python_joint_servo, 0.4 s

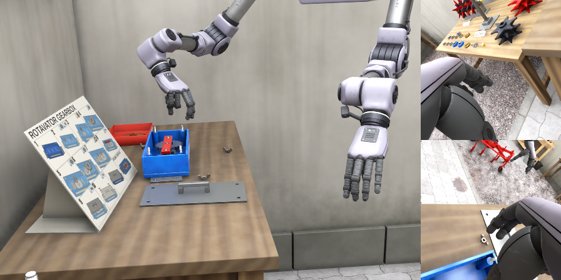R joints 5 39 96 75 -89 -71, 421 -384 1007, 0 0 -100, 22 98 0, 75, tips 15 1 125, 24 91 126, 5 92 125, -11 40 66, -27 37 59. L joints 19 -3 70 -4 -53 1, 596 243 929, 0 0 -100, -100 0 0, 96, tips 15 12 123, 26 -105 124, 5 -106 125, -16 -106 122, -40 -102 103. Torso joints 648. Base. Camera 1641 519 1369, -80 -52 -29, -53 85 -5
right.servo_j([0.093, 0.681, 1.680, 1.302, -1.547, -1.234])
right.gripper.move(0.075)
right.move_thumb(0.015, 0.001, 0.125)
right.move_index(0.024, 0.091, 0.126)
right.move_middle(0.005, 0.092, 0.125)
right.move_ring(-0.011, 0.040, 0.066)
right.move_little(-0.027, 0.037, 0.059)
left.servo_j([0.334, -0.059, 1.229, -0.071, -0.917, 0.024])
left.gripper.move(0.096)
left.move_thumb(0.015, 0.012, 0.123)
left.move_index(0.026, -0.105, 0.124)
left.move_middle(0.005, -0.106, 0.125)
left.move_ring(-0.016, -0.106, 0.122)
left.move_little(-0.040, -0.102, 0.103)
torso.move(0.648)
base.move(0.000, 0.000, 0.000)

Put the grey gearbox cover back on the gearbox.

right.servo_j([0.133, 0.557, 1.669, 1.140, -1.494, -1.086])
right.gripper.move(0.064)
right.move_thumb(0.015, 0.005, 0.125)
right.move_index(0.024, 0.084, 0.126)
right.move_middle(0.005, 0.084, 0.125)
left.servo_j([0.334, -0.058, 1.230, -0.070, -0.918, 0.024])
